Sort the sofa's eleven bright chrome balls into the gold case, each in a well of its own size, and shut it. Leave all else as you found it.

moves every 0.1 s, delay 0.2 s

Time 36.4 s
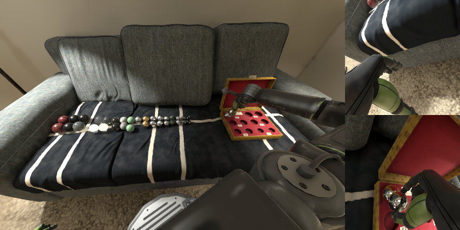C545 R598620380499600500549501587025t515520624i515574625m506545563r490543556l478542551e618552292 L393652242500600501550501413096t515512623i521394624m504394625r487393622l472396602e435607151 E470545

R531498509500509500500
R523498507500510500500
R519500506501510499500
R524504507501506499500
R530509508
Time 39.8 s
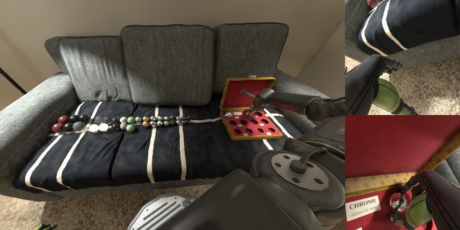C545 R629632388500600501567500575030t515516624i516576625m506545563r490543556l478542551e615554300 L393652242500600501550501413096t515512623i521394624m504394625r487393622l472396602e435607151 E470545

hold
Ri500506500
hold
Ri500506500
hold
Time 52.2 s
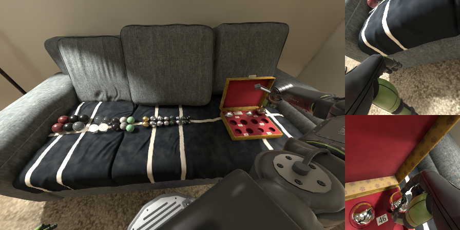C545 R646626389500600500569500573025t515520624i515575625m506545563r490543556l478542551e614554300 L393652241500600501550501413096t515512623i521394624m504394625r487393622l472396602e435607151 E470545

hold
hold
R498498500
R497498499
hold
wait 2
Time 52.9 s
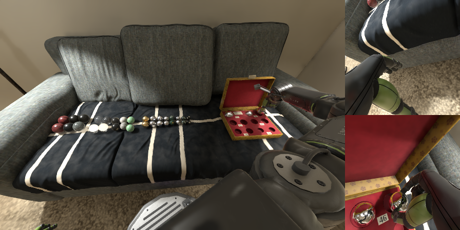C545 R645625389500600500569500573025t515520624i515575625m506545563r490543556l478542551e615554299 L393652241500600501550501413096t515512623i521394624m504394625r487393622l472396602e435607151 E470545

R500506503
R501513505
R500514504
R500511502t500514497i501486497
Rt500505499i500495499
R499500500500500500500t500499500i500501500
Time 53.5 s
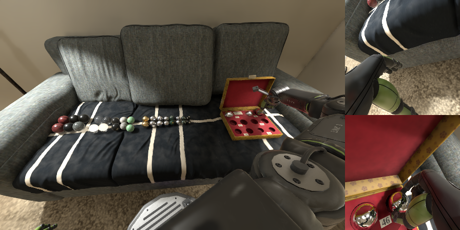C545 R646631390500600500569500573025t515520624i515575625m506545563r490543556l478542551e613555303 L393652241500600501550501413096t515512623i521394624m504394625r487393622l472396602e435607151 E470545

Rt500497500i500503500
Rt500497500i500504500
hold
hold
hold
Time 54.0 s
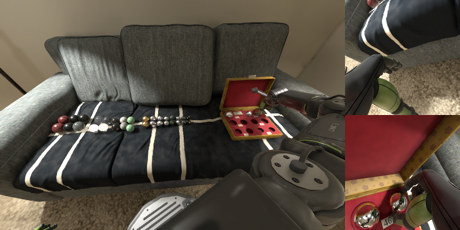C545 R646632390500600500569500573030t515516624i515578625m506545563r490543556l478542551e613555303 L393652242500600501550501413096t515512623i521394624m504394625r487393622l472396602e435607151 E470545

Ri501501500
hold
hold
Ri500501501
hold
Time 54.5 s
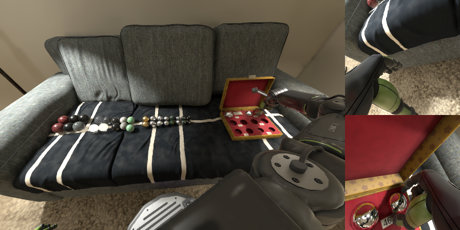C545 R646632390500600500569500573032t515516624i516579625m506545563r490543556l478542551e613555303 L393652242500600501550501413096t515512623i521394624m504394625r487393622l472396602e435607151 E470545

R499497500
R498487500
R494474499t500499500i500499499m500499503r500499502l500499501
R479470495m500500506r500497503l501498505e511495481
R463473492m500500506r500498506l500499503e511497479
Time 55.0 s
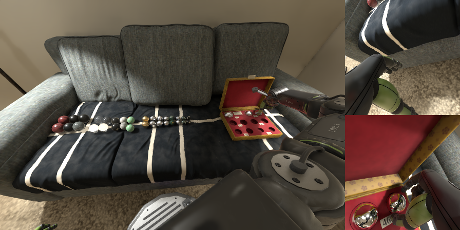C545 R645628390500600500569500573032t515516624i516580626m506545563r490543556l478542551e614554301 L393652241500600501550501413096t515512623i521394624m504394625r487393622l472396602e435607151 E470545

R453483491500499500500i499499500m500500506r500499504l501499505e508497483
R449493490m500499505r500500503l500499504e505498489
R447498489m500499504r500500502e503500495
R446499489r500500502l500499502
R447500488t500501500r500500502
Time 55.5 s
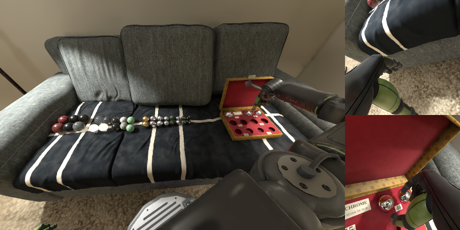C545 R623619385500600501568500573031t515515624i515578625m506544572r490540562l478540558e618553293 L393652242500600501550501413096t515512623i521394624m504394625r487393622l472396602e435607151 E470545

R446500488m500500501r500500502l501500501
R447499490r500500502
R447499491
R447500491
R446501493
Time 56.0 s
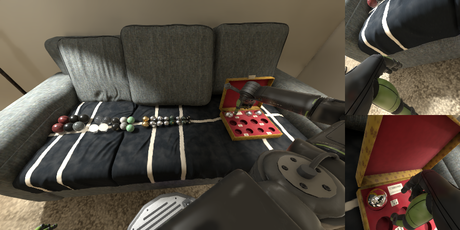C545 R594619379499600501568500573030t515515624i515578625m506543574r490540565l479539559e615553298 L393652242500600501550501413096t515512623i521394624m504394625r487393622l472396602e435607151 E470545

R447502496500499500500
R447502498
R446502500
R446503502e471505535
R445503504
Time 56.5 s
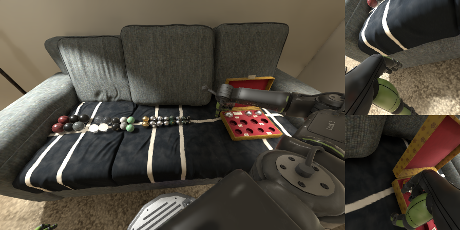C545 R565620377499600501567500574030t515515624i515578625m506543574r490540566l479539559e606557313 L393652242500600501550501413096t515512623i521394624m504394625r487393622l472396602e435607151 E470545

R446502506
R447504505
R447504505
R446504505
R446504506500499500500
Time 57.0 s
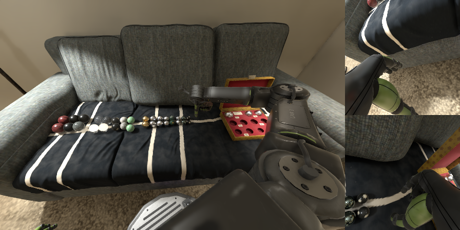C545 R536622379499600500567500574030t515515624i515578625m506543574r490540566l479539559e585560331 L393652241500600501550501413096t515512623i521394624m504394625r487393622l472396602e435607151 E470545

R446505506
R446504505
R447504505
R447504505
R447504505
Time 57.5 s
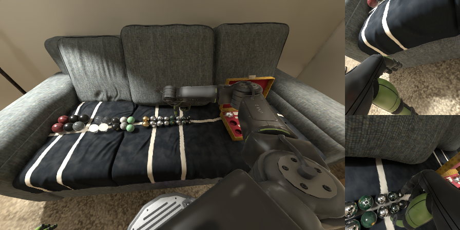C545 R506625382499600500567500574030t515515624i515578625m506543574r490540566l479539559e558564340 L393652241500600501550501413096t515512623i521394624m504394625r487393622l472396602e436607151 E470545

R448504505500499500500
R448506506
R450507505
R460507504
R471505503
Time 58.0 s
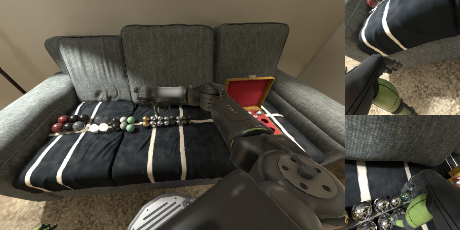C545 R478628385500600499566501575030t515516624i515578625m506543574r490540566l479539559e529567339 L393652241500600501550501413096t515512623i521394624m504394625r487393622l472396602e436607151 E470545

R486503502
R496501501
hold
hold
hold
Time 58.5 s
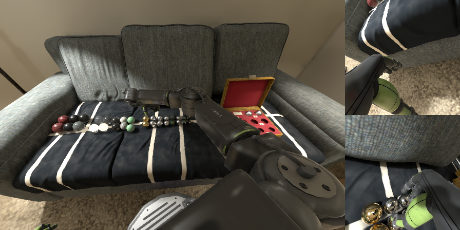C545 R467630386500600500566500575030t515515624i515578625m506543574r490540566l479539559e519568337 L393652241500600501550501413096t515512623i521394624m504394625r487393622l472396602e436607151 E470545

hold
hold
R502500501
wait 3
R501508500
R501516500500501499500
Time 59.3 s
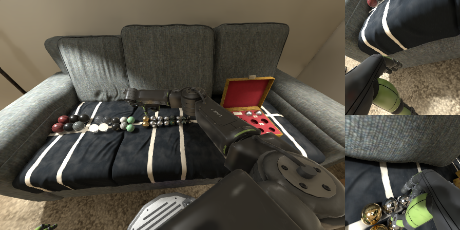C545 R468630386500600500566500575030t515516624i515578625m506543574r490540566l479539559e520568337 L393652241500600501550501413096t515512623i521394624m504394625r487393622l472396602e436607151 E470545

R500519500
R500518500500500500500
R501516500
R501513500
R500507501
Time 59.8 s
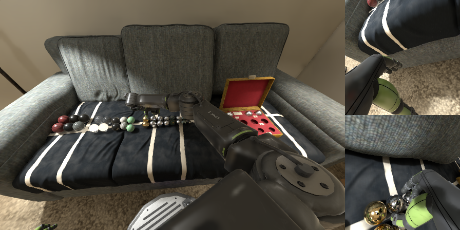C545 R468639386500600500567500574030t515516624i515578625m506543574r490540566l479539559e518572335 L393652241500600501550501413096t515512623i521394624m504394625r487393622l472396602e436607151 E470545

hold
hold
Rt500505500i500495500
hold
Rt500505500i501495500
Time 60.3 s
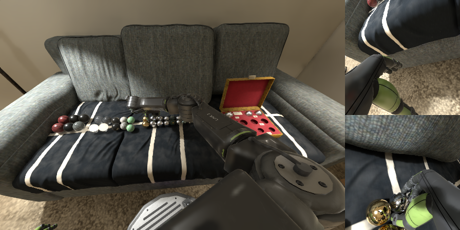C545 R468641386500600500567500575029t515516624i515577625m506543574r490540566l479539559e517573335 L393652241500600501550501413096t515512623i521394624m504394625r487393622l472396602e436607151 E470545

Rt500499500i501498500
Rt501514497i502485497m500500499r500500499l500500499
Rt502528492i503472492m500500497r500500497l500500497
Rt504538487i505465487
Rt503534489i504467488m500500497r500500497
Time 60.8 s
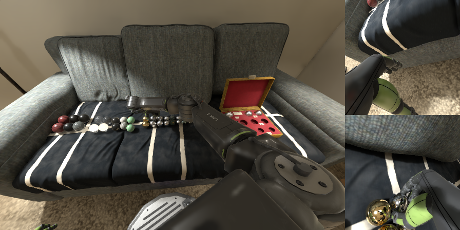C545 R468641386500600500567500574022t515520624i515572625m506543573r490540564l479539558e517573335 L393652241500600501550501413096t515512623i521394624m504394625r487393622l472396602e436607151 E470545

Rt503532490i506469489m500500497r500500497l501501498
Rt502528492i505472492m500500497l501501498
Rt501524494i504477494m500500497r500500497l501501498
R500498500t501519496i500481495m500500497l500500498
R500489500t502516497i501483496m500500497r500501497l500500498
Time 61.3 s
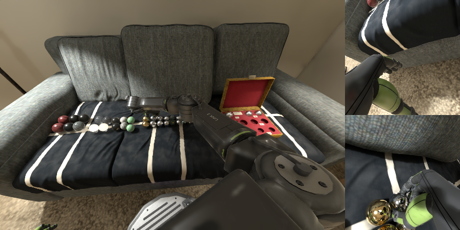C545 R468641386500600500567500574022t515521624i516572625m506543568r490540560l479540555e517573335 L393652241500600501550501413096t515512623i521394624m504394625r487393622l472396602e436607151 E470545

R502479500t502514497i502486497m500500497l500500498
R508474496t502513498i502488498m500500497l500501498
R516474491t501512498m500501498r499501499
R528476485t501515497i501486497
R538480480m500501499r500501499l500501499
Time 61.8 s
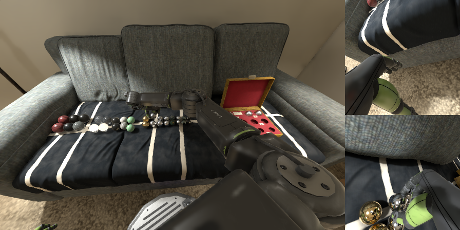C545 R471631384500600500567500575023t516520625i515573626m506544564r490541557l479541552e524568338 L393652241500600501550501413096t515512623i521394624m504394625r487393622l472396602e436607151 E470545

R543486476r500501499
R545490475r500502499
R547494476e548488501
R547496478
R550497482
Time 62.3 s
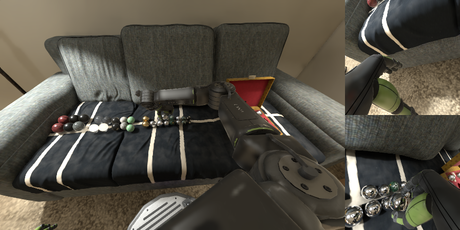C545 R494624371500600501567500575023t516520624i514572625m506545563r490543556l478542551e551563342 L393652241500600501550501413096t515512623i521394624m504394625r487393622l472396602e436607151 E470545

R551497488
R552497493
R552497497
R553497501500501499500
R552497504
